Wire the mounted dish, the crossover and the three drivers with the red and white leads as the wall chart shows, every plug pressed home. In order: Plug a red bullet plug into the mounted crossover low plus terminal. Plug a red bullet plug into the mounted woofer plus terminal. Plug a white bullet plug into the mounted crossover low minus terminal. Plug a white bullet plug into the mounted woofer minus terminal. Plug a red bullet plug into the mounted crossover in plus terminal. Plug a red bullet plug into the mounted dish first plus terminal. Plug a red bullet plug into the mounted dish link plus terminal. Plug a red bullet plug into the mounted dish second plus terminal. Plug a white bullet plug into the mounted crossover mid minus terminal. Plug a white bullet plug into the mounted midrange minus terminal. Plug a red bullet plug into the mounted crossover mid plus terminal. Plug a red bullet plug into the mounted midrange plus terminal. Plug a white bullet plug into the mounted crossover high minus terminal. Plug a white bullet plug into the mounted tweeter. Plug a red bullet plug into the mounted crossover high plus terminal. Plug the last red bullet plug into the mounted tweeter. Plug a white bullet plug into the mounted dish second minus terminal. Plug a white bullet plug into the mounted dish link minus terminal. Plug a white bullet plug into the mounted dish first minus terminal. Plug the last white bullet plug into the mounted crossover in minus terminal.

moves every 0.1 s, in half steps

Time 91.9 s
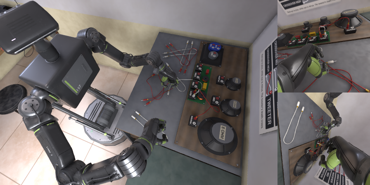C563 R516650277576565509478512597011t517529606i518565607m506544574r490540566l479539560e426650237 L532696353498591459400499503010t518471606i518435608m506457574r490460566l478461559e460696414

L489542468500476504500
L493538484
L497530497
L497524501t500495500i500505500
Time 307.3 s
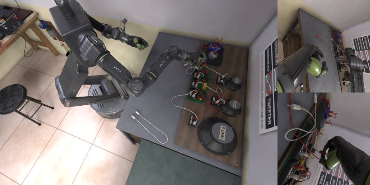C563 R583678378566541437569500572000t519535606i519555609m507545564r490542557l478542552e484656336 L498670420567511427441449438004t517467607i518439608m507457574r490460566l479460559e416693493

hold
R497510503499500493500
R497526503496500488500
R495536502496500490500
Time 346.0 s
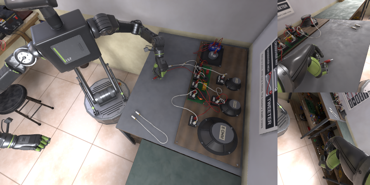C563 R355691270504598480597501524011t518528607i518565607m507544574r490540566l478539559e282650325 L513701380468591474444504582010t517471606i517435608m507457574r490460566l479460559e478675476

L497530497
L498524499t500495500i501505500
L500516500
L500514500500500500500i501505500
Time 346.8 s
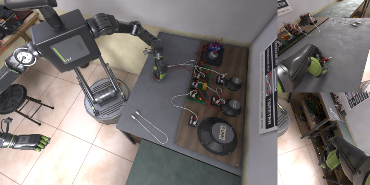C563 R355691270505598480597501524011t518528607i518565607m507544574r490540566l478539559e282650325 L513705379469591473443505582001t519466605i519443608m507457574r490460566l479460559e477677476

Lt499499500i500502499
Lt499495498i500504497m500500497r500500497l500500498
Lt499493498i501506497
Li501506497m500500497r500500497l501500497
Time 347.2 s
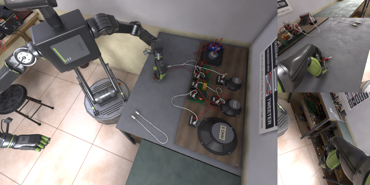C563 R355691270505598480597501524011t518528607i518565607m507544574r490540566l478539559e281650325 L513705379469591473443505582000t519465604i519444607m507457571r490460563l478460558e477677476

L502508501499500502500t499494498i501507497m500500497r500500497
L507500499489502500500m500500497l501499498
L514484493479506498500t499494498i501508497m500500497r500500497l500500498
L527458476466508493500
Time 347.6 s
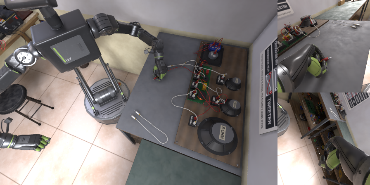C563 R355691270504598480597501524011t518528607i518565607m507544574r490540566l478539559e281650325 L514704379468589467445511583000t518465605i519445607m507456568r491460560l479460555e475679476

L541432456458508485500i501506497m500500497r500500497l500500498
L554424440465504475500t500495498i501505498m500500497l500499498
L567426430478500469500t501494497i501506497m500500497r499499498l500499498
L578432430493496465500t501493497m500499498l500499498
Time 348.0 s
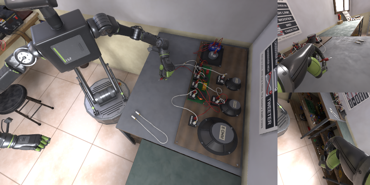C563 R355691270504598480597501524011t518528607i518565607m507544574r490540566l478539559e281650325 L525689366481583448453539579000t518465606i519445608m507456564r490460557l479459552e481681467

L587438434504492458500t501492496i502507496r500499499
L598446445514492456500t501491496i502508496m500499499r500498499l500499499
L607454455521492454500
L614462468526490452500
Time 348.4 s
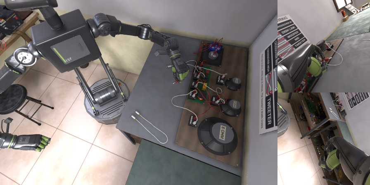C563 R355691270504598480597501524011t518528607i518565607m507544574r490540566l478539559e282650325 L547678354509589455462545581000t518465606i520445608m507455563r490458556l478458551e497670457

L618468481528490451500
L621476493531490450500
L625484505535490451500
L624492513536490454500
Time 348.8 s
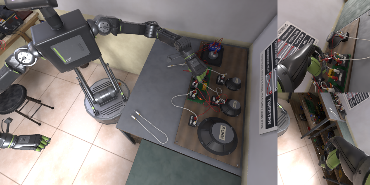C563 R355691270504598480597501524011t518528607i518565607m507544574r490540566l478539559e281650325 L574673352543587477471537588000t518465606i520445608m507455563r490457556l478458551e507659445

L622498519538492455500
L619504526540492456500
L617508532541492458500
L611514534542492461500
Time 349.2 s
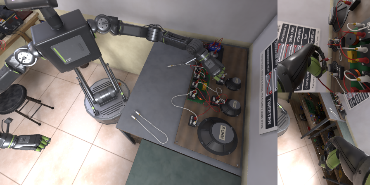C563 R355691270504598480597501524011t518528607i518565607m507544574r490540566l478539559e282650325 L601673358568573503475520595000t518465606i520445608m507455563r490457556l478458551e511656432

L599520532541492463500
L565518520533492472500
L535514510523494481500
L515506506513498490500
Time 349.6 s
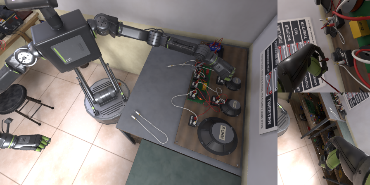C563 R355691270504598480597501524011t518528607i518565607m507544574r490540566l478539559e281650325 L617676363580555522473502596000t518465606i520445608m507455563r490457556l478458551e511653420

L505502504t502492496i500507496
L499500502501500498500t501495498i499505498
Lt501496498i499504498
Lm500500501l500500501
